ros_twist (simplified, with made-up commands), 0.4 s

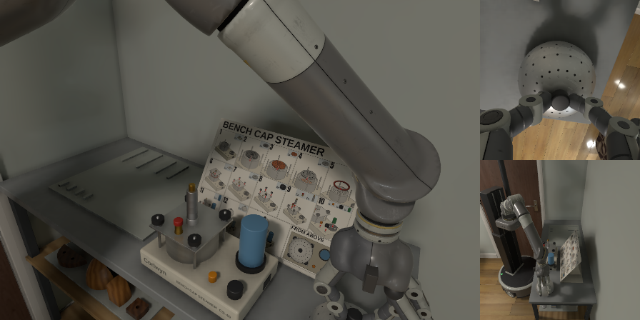R 645 -363 902, 4 -6 -100, 57 -82 7, 18, tips 0 -22 175, 30 110 168, 0 20 177, -30 109 169. Base. Camera 282 -511 1342, 51 73 -45, 84 -54 7

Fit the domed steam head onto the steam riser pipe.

twist: {linear: {x: 0.001, y: 0.001, z: 0.048}, angular: {x: 0.00, y: 0.00, z: 0.00}}
gripper: {position: 0.004}
thumb: {thumb_x: 0.000, thumb_y: 0.000, thumb_z: 0.000}
index: {index_x: 0.000, index_y: -0.024, index_z: 0.013}
middle: {middle_x: 0.000, middle_y: 0.000, middle_z: 0.000}
ring: {ring_x: 0.000, ring_y: -0.006, ring_z: 0.003}
cmd_vel: {linear: {x: 0.000, y: 0.000}, angular: {z: 0.000}}
